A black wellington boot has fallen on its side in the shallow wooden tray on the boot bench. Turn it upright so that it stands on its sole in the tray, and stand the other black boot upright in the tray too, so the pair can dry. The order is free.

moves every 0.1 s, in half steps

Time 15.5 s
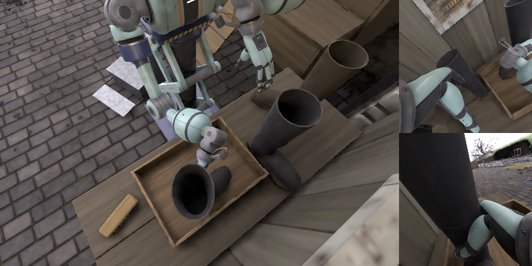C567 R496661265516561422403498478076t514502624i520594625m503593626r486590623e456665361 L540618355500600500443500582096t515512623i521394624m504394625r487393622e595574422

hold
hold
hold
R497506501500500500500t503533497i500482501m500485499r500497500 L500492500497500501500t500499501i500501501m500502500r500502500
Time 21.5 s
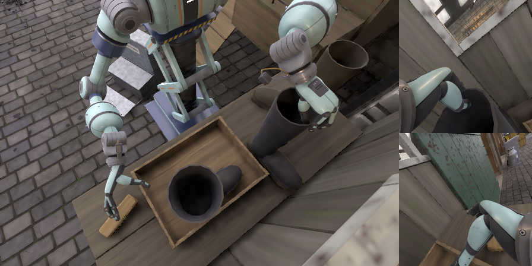C567 R442663261567544440431504427096t515478618i521612622m504617619r488617616e384660379 L576612308527593475443536574000t513464624i520449626m504450624r488451622e589578414

Ri500504497 Lt508457474i498526486m501510494
Ri500504497
Ri500504497 Lt508461477m500512494
Ri500504497
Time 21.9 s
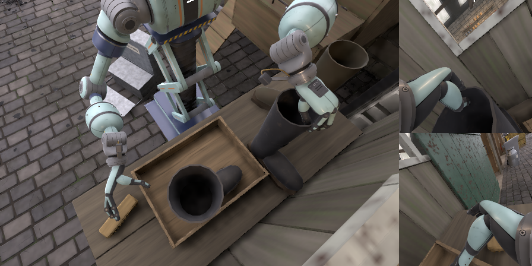C567 R442663261567544440431504427096t515478618i521612621m504617619r488617616e384660379 L576613307527593475443536574000t514460623i521450625m507448624r488453622e588579414

Ri500504497 L498492506497502501500m499513493
Ri501504497 L502478508498508499500
Ri501504497 L501456513498514499500
Ri500504497 L499428516498520499500t508461477m502510494
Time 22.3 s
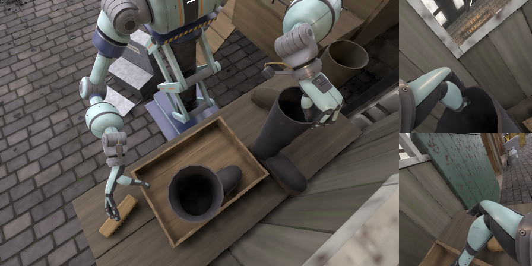C567 R443663261567544440431504427096t515478618i521612621m504617619r488617616e384660379 L577608308525593474449535578000t514460623i521450625m502451624r488453622e590578416

Ri500504497 L492400523498528499500e512470525
Ri500504497 L483390530499534497500e512466529
Ri500504497 L477386535499538497500e510466528
Ri500504497 L470396538501540498500e508474524
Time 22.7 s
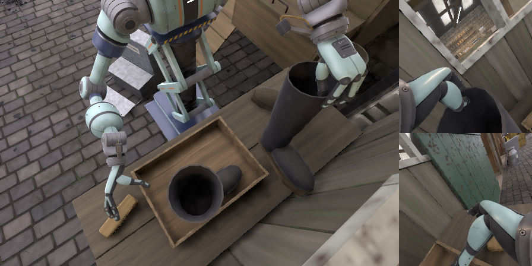C567 R442663261567544440431504427096t515478618i521612621m504617619r488617616e383660379 L573587314519593469470535589000t514459623i521449626m502451624r488453622e594570424

Ri500504497 L461404542501540498500e506478520
Ri501503497 L452414545501540498500t508463478i497526486e504482517
Ri501503497 L441424547501538498500e501486510
Ri501503497 L432436546501538498500e498492503
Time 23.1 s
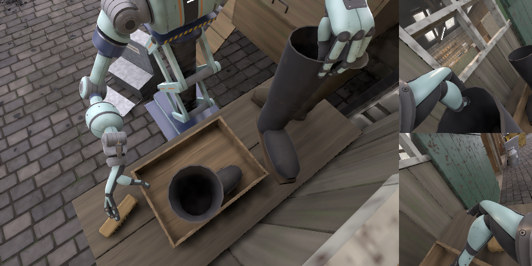C567 R443663261567544440431504427096t515478618i521612622m504617619r488617616e384660379 L563571322511593466498535594000t515459623i521449626m502451624r488453622e596564430

Ri500504497 L428452544501538498500e496500495
Ri500504497 L426464540501540498500e495504490
Ri500504497 L425476535503540499500e494508484
Ri500504497 L422488528503538499500e490514475
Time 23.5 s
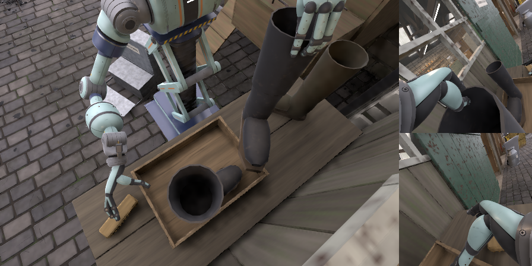C567 R443663261567544440431504427096t515478618i521612622m504617619r488617616e384660379 L547566329501594466525533591000t515459623i521449626m502451624r488453622e595562431

Ri500504497 L419500521501538498500e489522469
Ri500504497 L420510513501540498500e486528462
Ri500504497 L423518500501540498500e479532451
Ri500504497 L426528490501540498500e474538445
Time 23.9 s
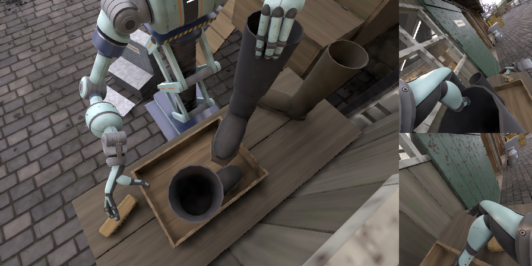C567 R442663261567544440431504427096t515478618i521612621m504617619r488617616e384660379 L530570330493594467551531580000t515459623i521449626m502451624r488453622e593566425

Ri500504497 L427536481501538498500e468544439
Ri500504497 L430544476502538497500t507463478i497527485m503510494e462548437
Ri501504497 L435548472501538498500e455552433
Ri501504497 L438556467501538498500e450558434
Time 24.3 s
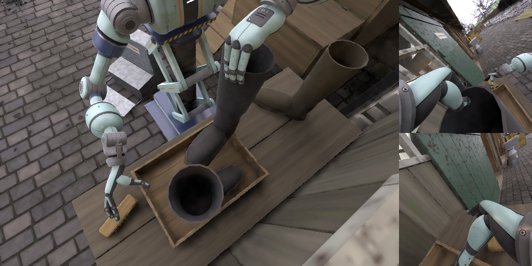C567 R442663261567544440431504427096t515478618i521612621m504617619r488617616e384660379 L517580324486595472570529565000t515459623i521449626m502451624r488453622e586574413

Ri501504497 L440556464501538498500e442556436
Ri500504497 L445556467501536498500e438552441
Ri500504497 L455550471501530498500e442546453
Ri500504497 L465542477501524498500e445536460
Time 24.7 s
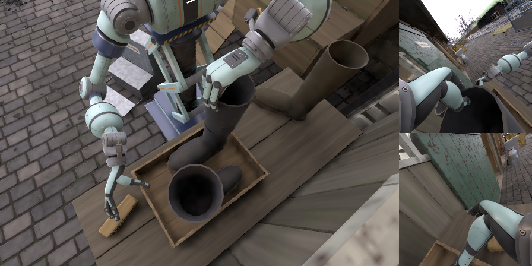C567 R442663261567544440431504427096t515478618i521612621m504617619r488617616e383660379 L505594315480596478585528544000t515459623i521449626m502451624r488453622e575584402

Ri500504497 L472534484501520498500e451524468
Ri500504497 L477524488500514500500e460510477
Ri500503497 L484512492498508499500t506463478m503511493e469500482
Ri500503497 L492500497e479500491
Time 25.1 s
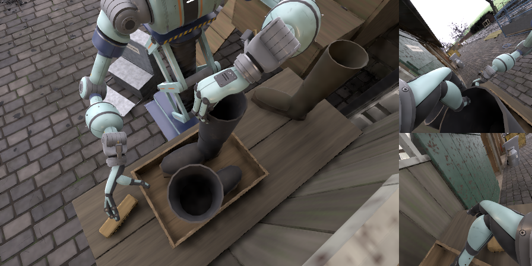C567 R442663261567544440431504427096t515478618i521612621m504617619r488617616e384660379 L501600312478596480589528536000t515459623i521449626m503451624r488453622e569586397

Ri500504497 Le485500493
Ri500504497 Lm500510494
Ri501504497
Ri501504497
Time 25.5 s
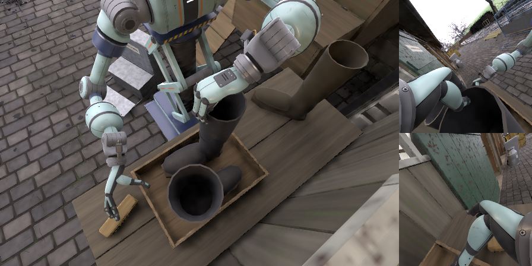C567 R442663261567544440431504427096t515478618i521612621m504617619r488617616e384660379 L501600312479596480589527536000t515459623i521449626m502451624r488453622e568585397

Ri501504497 Li497528484m503511493
Ri500504497 L499492509
Ri500504497
Ri500504497 L500492507m500510494
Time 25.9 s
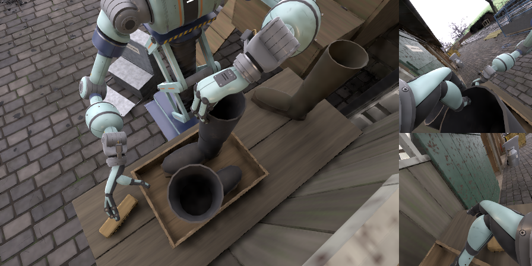C567 R442663261567544440431504427096t515478618i521612621m504617619r488617616e384660379 L501600312479596480589527536000t516459623i521449626m506450624r488453622e569585397

Ri500504497
Ri500504497
Ri500504497
Ri500504497 L490498505500494500500m502511493e492496497
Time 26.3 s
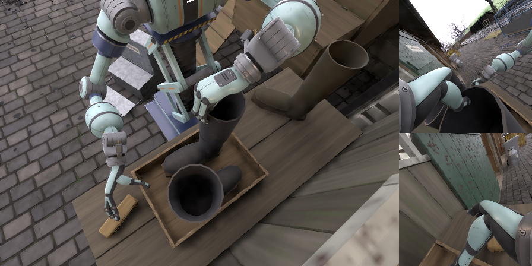C567 R442663261567544440431504427096t515478618i521612621m504617619r488617616e384660379 L501601312479596480589527536000t515459623i521449626m503451624r488453622e569586397

Ri500503497 L479506503500486500500e496488499
Ri500503497 L475516503500484500500e497494501
Ri501503497 L479526503500484500500t505463478m498510494e498506499
Ri501504497 L486526503m497509495e498516499
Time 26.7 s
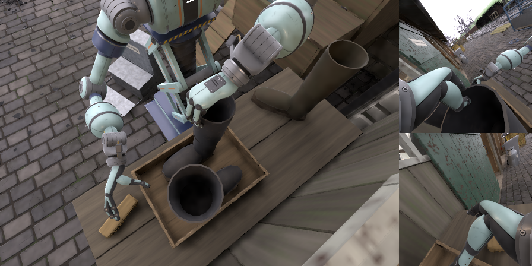C567 R442663261567544440431504427096t515478618i521612622m504617619r488617616e384660379 L496606311481596478585527546000t516459623i521449626m504451624r488453622e570583399

Ri501504497 L495518504
Ri500504497 L494508501498498499500m502510494
Ri500504497 L489506498
Ri500504497 L483508494
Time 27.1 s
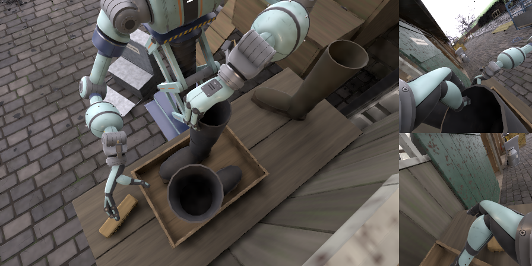C567 R442663262567544440431504427096t515478618i521612622m504617619r488617616e384660379 L495608310481596477584528546000t515459623i521449626m503451624r488453622e570584398

Ri500504497 L482510491e472510484
Ri500504497 L485508493e474504485
Ri500504497 L489508495e479504491
Ri500504497 L496506499500500500500e483508489
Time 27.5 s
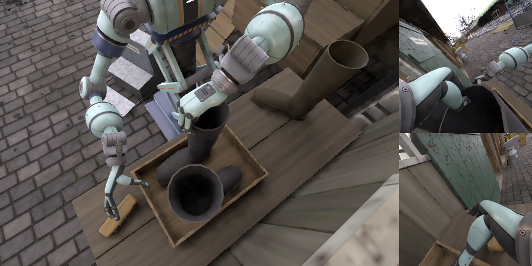C567 R442663261567544440431504427096t515478618i521612621m504617619r488617616e384660379 L491609308481596477584528547000t515458623i521448626m503451624r488453622e566582396

Ri500504497 Le492512495
R499498502i500504497
Ri500504497
Ri501504497 L502510504t504471485i498524488m501509495
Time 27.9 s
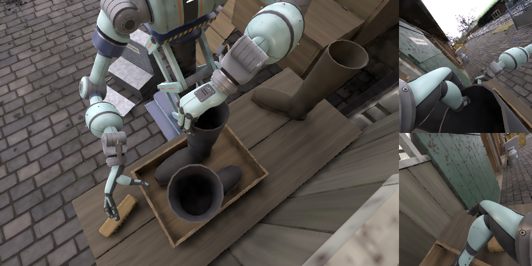C567 R442663261567544440431504427096t515478618i520612621m504617619r488617616e384660379 L491609308481595477584528546000t515458623i521448626m503451624r488453622e566582396

Ri501504497 Lt501488495i499510496m501503498
Ri501504497 Lt500501500i500501500m501500500e493510496
Ri500504497 L502512504i500500499m501499500r500499500e492504495
Ri500504497 Lt500502500i500501499r500498500e492504495
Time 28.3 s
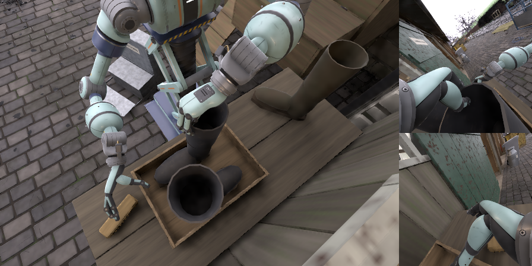C567 R442663261567544440431504427096t515478618i521612621m504617619r488617616e384660379 L491610308481595477584528546000t515460623i521445627m503448625r488452622e566580397

Ri500504497 Lt500502500i500502499m500500499r500498500
Ri500503497 L504506505t500503500i500497500m500498500r500497500
Ri500503497 L504504505t500507501i500494498m500492500r500492500
Ri500503497 L502500504t500512501i500487497m501487501r500489500
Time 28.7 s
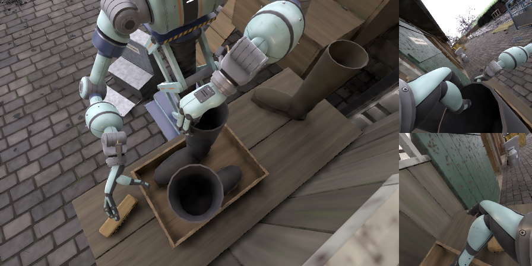C567 R442663261567544440431504427096t515478618i521612622m504617619r488617616e384660379 L491610308481596477584527546008t515465623i521441627m503443625r488447622e566580397

Ri500504497 L501488506t500513501i500482495m500487500r500487500
Ri500504497 L498472506t500512501i499479496m501485500r500486500
Ri500504497 L496450509t500511500i498480496m502484499r500485500
Ri501504497 L491432513t500511500i498484497m502483499r500486500
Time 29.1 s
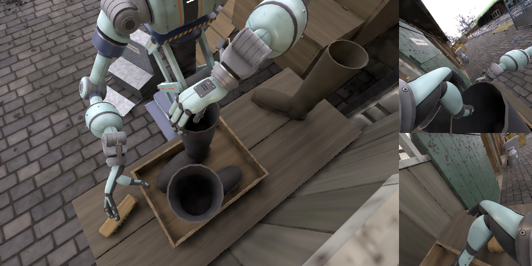C567 R442663261567544440431504427096t515478618i520612622m504617619r488617616e384660379 L491603308481596477584527546045t515480624i520416622m504423625r488429622e565577397

Ri501504497 L476418522500496500500t500511500i499490499m502484498r500487500
Ri501504497 L458420535500492500500t500512500i501499503m500492500r500488500
Ri500504497 L438436548500486500500t500512500i501501504m499496501r500488500
Ri500504497 L424458558500482500500m499499502r500491500e483444515
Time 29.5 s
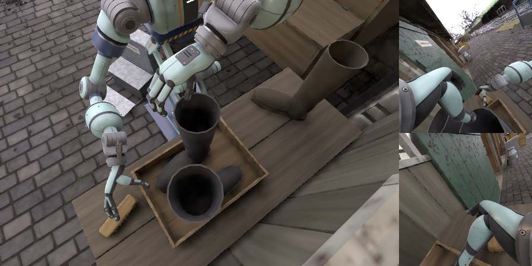C567 R442663261567544440431504427096t515478618i521612621m504617619r488617616e384660379 L481588315483596476580527553068t515494624i521410624m505411625r488414622e562566399

Ri500504497 L426478559500482500500t500504500i500500502m499499501
Ri500504497 L436492551500482500500
Ri500504497 L448500540500486500500
Ri500504497 L462502530500490500500
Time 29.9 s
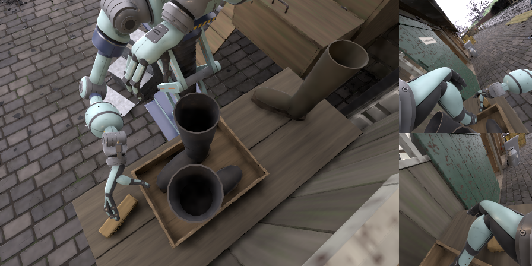C567 R442663261567544440431504427096t515478618i521612621m504617619r488617616e384660379 L469587324486596474574527562071t514496624i521410626m504411625r488410622e557553404

Ri500504497 L479502517
Ri500504497 L492500509500498500500
Ri500504497
Ri501504497
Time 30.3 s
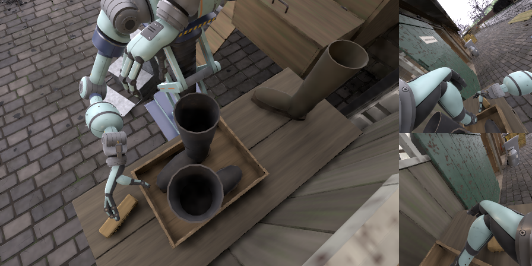C567 R442663261567544440431504427096t515478618i520612621m504617619r488617616e384660379 L467587326487596474573527563071t514496624i521410626m504411625r488410622e555550405

Ri501504497
Ri500504497
Ri500503497 L505500496499498502500t501496500i500502500m500503500r500503500
Ri500503497 L518498483498498503500t501493500i500506500m500507500r500506500
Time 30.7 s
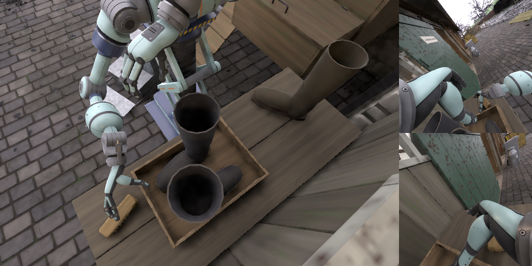C567 R442663261567544440431504427096t515478618i521612621m504617619r488617616e384660379 L468587324486596474572528563068t515494624i521411626m504412625r488412622e556551405

Ri500504497 L530498469497496505500t500490500i500509500m500510500r500509500e516534486
Ri500504497 L541502455498494506500t500489500i500511500m500511500r500511500e515540484
Ri500504497 L549508446497492508500t500496500i500504500m500505500r500505500e519550479
Ri501504497 L555514441496490509500t500497500i500504500m500504500r500505500e522562474
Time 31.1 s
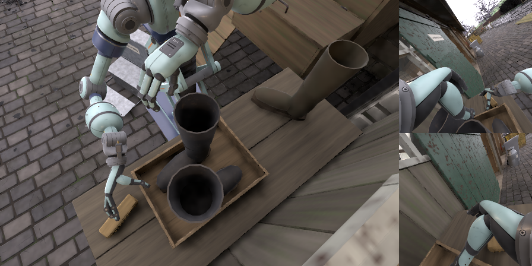C567 R442663261567544440431504427096t515478618i520612621m504617619r488617616e384660379 L477588314482594472568533566048t515485624i521421626m504423625r488422622e559555403

Ri501504497 L550524444497492508500t500502500i501500500m500501500e516562475
Ri501504497 L541534455498494506500t500492499i500506499m500503499
Ri500504497 L525536473498496503500t499500500i500501500m500501500
Ri500504497 L512534489t500499500i500501500
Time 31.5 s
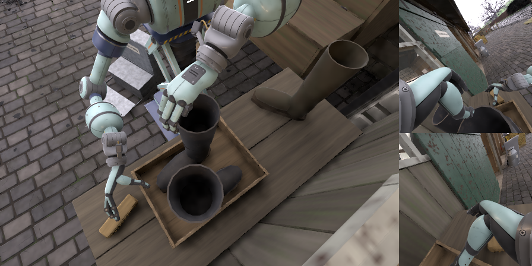C567 R442663261567544440431504427096t515478618i521612621m504617619r488617616e384660379 L485594305480593470564536568041t515481624i521425625m504425625r488424622e562564400

Ri500504497 L503524499497498501500t500501500i500500501
Ri500504497 Li500501500
Ri500504497 L498500503t500499500
Ri500503497
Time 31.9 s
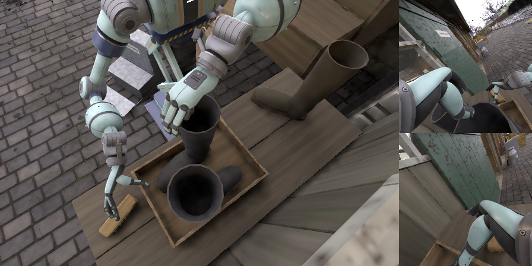C567 R442663261567544440431504427096t515478618i521612621m504617619r488617616e384660379 L486598304480593469563537568042t515482624i521425625m504425625r488424622e563565400

Ri500503497
Ri500504497
Ri500504497 L497500505t500499500i500501500m500501500r500502500
Ri501504497 L498514506t500496500i500505500m500505500r500505500
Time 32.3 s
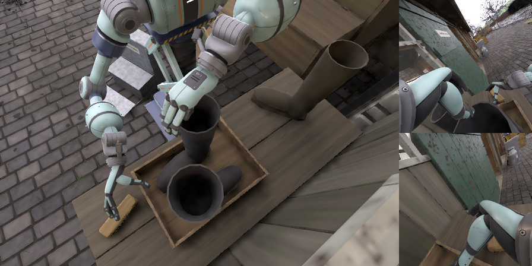C567 R442663261567544440431504427096t515478618i520612621m504617619r488617616e384660379 L486598304480593469563537568041t515481624i521425625m504425625r488425622e563565400

Ri501504497 L498530506r500505500
Ri500504497 L499544504t500496500i500505500m500505500r500506500
Ri500504497 L499548504500500500500t500496500i500505500m500505500r500506500
Ri500504497 L499542504t500496500i500505500m500505500r500506500
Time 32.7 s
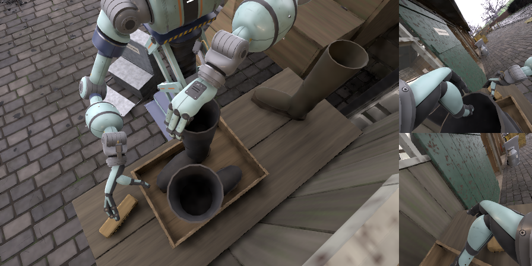C567 R442663261567544440431504427096t515478618i521612621m504617619r488617616e384660379 L486607304480593469563536568030t515477624i521432625m504432625r488433622e564569399

Ri500504497 L497528505t500496500i500505500m500505500r500506500e504550486
Ri500504497 L497514505t500496500i500505500m500505500r500506500
Ri500504497 Lt500496500i500505500m500505500r500506500
Ri501504497 L499496504500500500500t500496500i500505500m500505500r500506500
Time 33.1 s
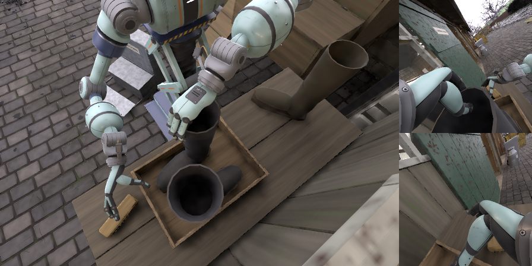C567 R442663261567544440431504427096t515478618i520612621m504617619r488617616e383660379 L486610304480593469563537568019t515472624i521438626m504438625r488440622e565572399

Ri501504497 Lt500496500i500506500m500505500r500506500
Ri501503497 Lt500496500i500506500m500505500r500506500
Ri500503497 Lt500495500i500506500m500505500r500506500
Ri500503497 Lt500495500i500506500m500505500
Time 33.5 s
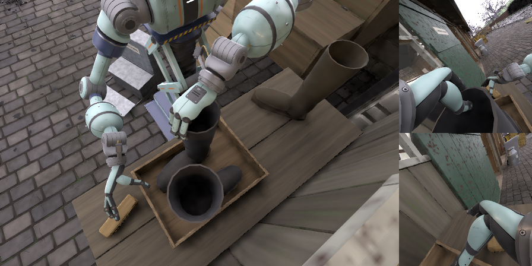C567 R442663261567544440431504427096t515478618i521612622m504617619r488617616e383660379 L486610304479593469563536568007t515467624i521445626m504444626r488447622e565573399

Ri500504497 Lt500495500i500505500m500505500
Ri500504497 Lt500495500m500505500
Ri500504497 Lt500494498i500506498m500502499r500502500
Ri500504497 Lt502479492i499517493m500505497r500504500
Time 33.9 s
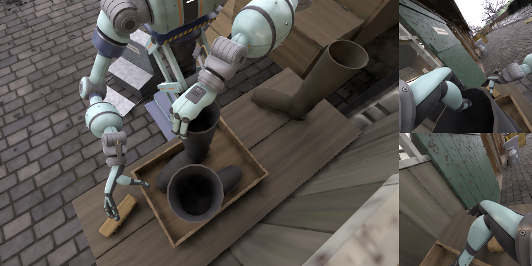C567 R442663261567544440431504427096t515478618i521612622m504617619r488617616e383660379 L486610304480593470563536568001t515464624i521448626m504449625r488450622e565572399

Ri500504497 Lt505465481i498525487m501509494
Ri500504497 Lt506461477i497525486m501511493
Ri500504497 Lt506467482i496520489m501510494
Ri501504497 Lt506474488i498518492m500509496
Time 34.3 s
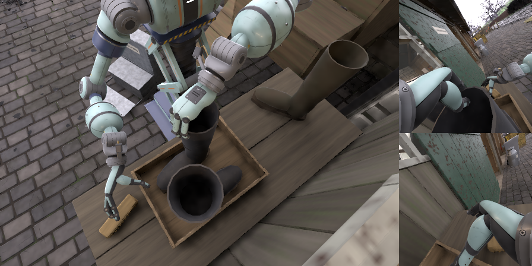C567 R442663261567544440431504427096t515478618i520612621m504617619r488617616e383660379 L486610304480593470563536568000t514460623i521450625m504449624r488453622e565572399

Ri501504497 Li498519491m501509495
Ri500504497
Ri500504497 L503496509501504498500
Ri500504497 L508494513502506497500t507471486i498520490
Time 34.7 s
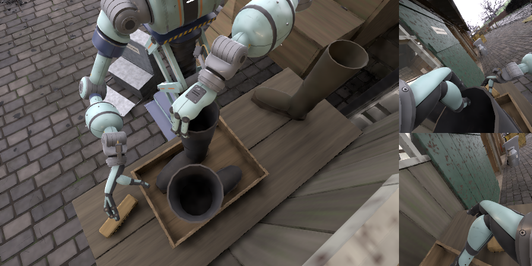C567 R442663261567544440431504427096t515478618i521612621m504617619r488617616e383660379 L486610305481594471565534568000t514460623i521450625m505449625r488453622e565573398

Ri500504497 L512492515503510495500t506472486
Ri500504497 L514490516505512496500t507470484i497522489m500510494
Ri500504497 L512486518505516496500t506474487i498519490m499509495
Ri501504497 L514484519503518495500t507470485i498522489m499510495
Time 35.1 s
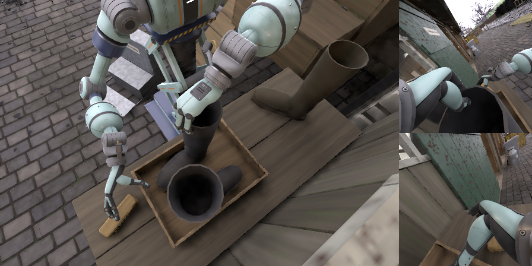C567 R442663261567544440431504427096t515478618i520612621m504617619r488617616e383660379 L489608308482595476573529562000t515460623i522450625m504450624r488453622e567575399

Ri501504497 L516480515502518497500t507467481i497524487m499511494e498524492
Ri501504497 L518474512501518498500t508463478i497526485e494514491
Ri500503497 L517474511500518500500e494512494
Ri500503497 L518476512498516499500t508461477i497528484m503509495e495520492
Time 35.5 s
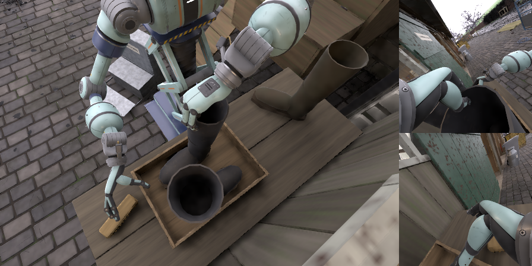C567 R442663261567544440431504427096t515478618i521612621m504617619r488617616e384660379 L493606309480596480581528552000t515460623i521450625m502452624r488453622e568576399

Ri500503497 L520486510498516499500e495526492
Ri500504497 L520498510500516500500e495530492
Ri500504497 L520508510500512500500e497532491
Ri500504497 L518514509500510500500i496529484m501511494e499532494
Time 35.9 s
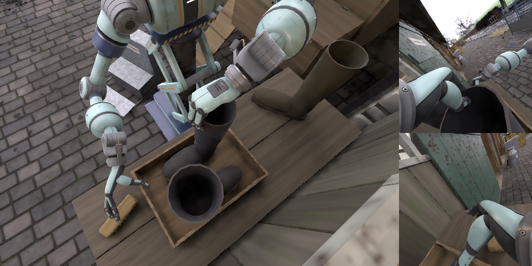C567 R442663261567544440431504427096t515478618i521612622m504617619r488617616e384660379 L497607310478596482585528544000t515459623i521450626m504451625r488453622e569580399

Ri500504497 L504510505e489522491
Ri500504497 L491504499e478510486
Ri500504497 L482504495e470504483
Ri501504497 L481506492e469508482
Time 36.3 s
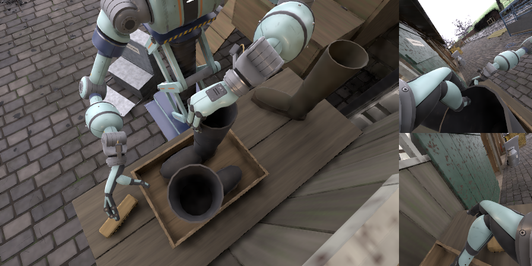C567 R442663261567544440431504427096t515478618i521612621m504617619r488617616e384660379 L497609309478596482587528542000t515459623i522450626m503452624r488453622e568581398

Ri501504497 L483504494e470510483
Ri500504497 L487502494e472510484
Ri500504497 Le480516487
Ri500504497 L496500502
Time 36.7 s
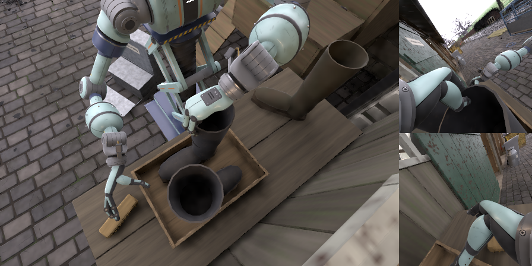C567 R442663261567544440431504427096t515478618i521612621m504617619r488617616e384660379 L494610307478596483587527542000t515459623i522449626m503452624r488453622e564580396

Ri500504497
Ri500504497 L499500504
Ri500504497 L499506504t506469484i496525487m502508495
Ri501504497 L496506502t502487495i498510496m501503498
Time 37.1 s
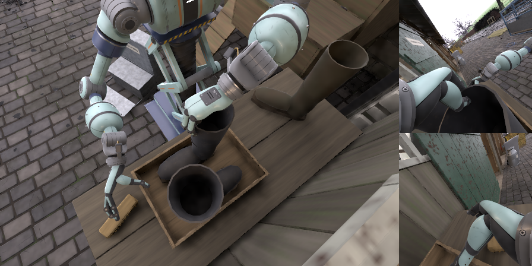C567 R442663261567544440431504427096t515478618i520612621m504617619r488617616e384660379 L493610307478596482587527542000t515460623i522449626m505451625r488453622e564580396

Ri501504497 L494508501t500501500i499500500m499500500
Ri501504497 L490510501i500499500m498500500r500499500
Ri500504497 L490510501t500501500r500498500
Ri500503497 L490508501i500501499m500499499
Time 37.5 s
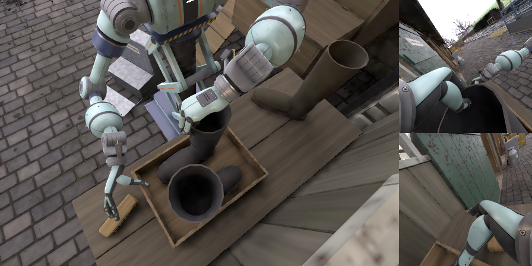C567 R442663261567544440431504427096t515478618i521612621m504617619r488617616e384660379 L491610307478596482586528542000t515462624i522446627m503450625r488452622e563581395

Ri500503497 L493506500t500502500i500496501m500497500r500497500
Ri500503497 L493504500t500505500i500493499m500492500r500492500
Ri500504497 L493502500t500510500i500488498m500488501r500490500
Ri500504497 L493494500t499514500i500487498m501487500r500486500
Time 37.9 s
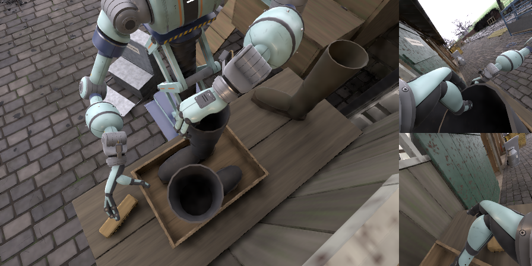C567 R442663261567544440431504427096t515478618i521612622m504617619r488617616e384660379 L491611306478596482586528542010t516468624i522442626m503443625r488445622e562581395

Ri500504497 L494488501t499517500i499488500m501487501r500486500
Ri500504497 L497474505t498518499i499490500m501488500e481496492
Ri500504497 L497464505t498518498i500491500m500489500r500489500e480488494
Ri501504497 L495446508t499511500i500490500m500489500r500488500
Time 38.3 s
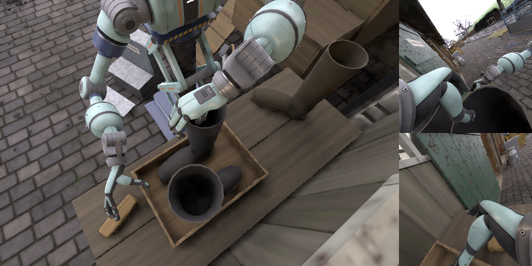C567 R442662261567544440431504427096t515478618i520612621m504617619r488617616e384660379 L490605306478596482586528542051t515491623i521426625m504426625r488428622e560578395

Ri501504497 L489432514i500489500m500489500r500487500
Ri500504497 L478424526500496500500t500504501i500489500m500489500r500486500
Ri500504497 L467426540500492500500t501504501i500490500m500490500r500489500
Ri500504497 L454442556500486500500t501503500e504450519
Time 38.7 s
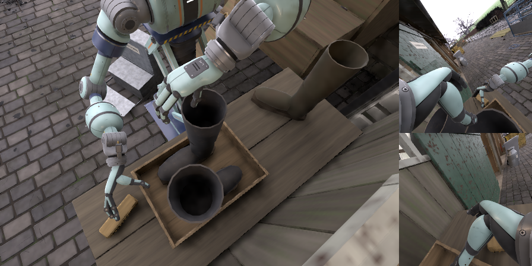C567 R442663261567544440431504427096t515478618i521612621m504617619r488617616e384660379 L485590312478596482585528545070t515497624i521412625m504413625r488412622e559569397

Ri500504497 L445462567500482500500t500500501e509444527
Ri500504497 L446482565500482500500t500498500
Ri500504497 L450494558500482500500
Ri501504497 L462500544500486500500
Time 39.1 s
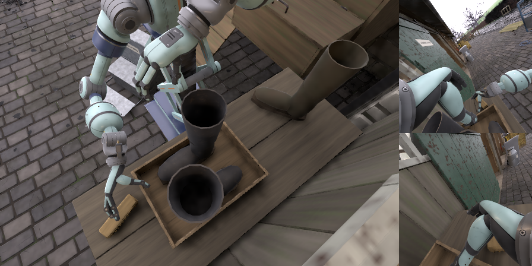C567 R442663261567544440431504427096t515478618i520612621m504617619r488617616e384660379 L475586323481596479579528555070t515496624i521411625m504411625r488411622e560555404

Ri501504497 L474502533500490500500
Ri501504497 L485500519
Ri500504497 L495500508
Ri500504497
